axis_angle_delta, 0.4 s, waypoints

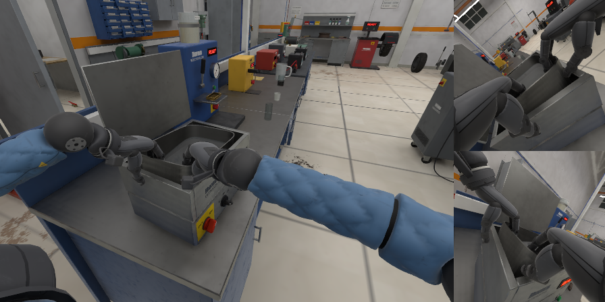R 406 380 230, 2 49 -87, 53 73 43, 12, tips 17 32 123, 25 63 124, 6 58 125, -14 59 121. L 358 480 219, 16 2 -99, -98 -13 -16, 42, tips 14 -13 125, 26 -73 125, 6 -70 126, -15 -71 122. Head 36 32. Camera 113 57 565, 69 49 -53, 58 -81 0

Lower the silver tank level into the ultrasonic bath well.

right position: 0.4 -0.2 0.3; rotation: 0.36 -0.53 -0.77 1.4; gripper: 0.0; thumb: 0.5 3.3 -1.5; index: 0.0 -1.3 -0.4; middle: 0.0 -1.2 -0.7; ring: 0.0 -0.5 -0.1
left position: 0.0 0.0 0.0; rotation: -0.29 -0.88 0.39 0.5; gripper: 0.7; thumb: 0.7 -3.7 -0.5; index: -0.1 1.6 -0.1; middle: 0.0 1.6 -0.4; ring: 0.1 1.0 -0.1
head: 0.1 0.1
